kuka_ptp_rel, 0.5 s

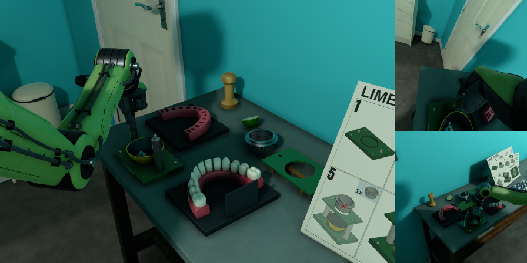R joints 39 -6 65 -67 -6, 691 -89 87, 1 1 -100, 99 15 1, 5, tips 11 31 125, 18 59 126, 6 44 69, -10 41 62. Torso joints 759. Base. Camera -161 -483 589, 83 22 -51, 22 -97 -7

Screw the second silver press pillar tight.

PTP_REL {A1 0.06, A2 -0.03, A3 -0.14, A4 0.06, A5 0.00}
GRIP(12.1)
SET_thumb({thumb_x -3.1, thumb_y -20.8, thumb_z 4.0})
SET_index({index_x -3.6, index_y 20.8, index_z 5.5})
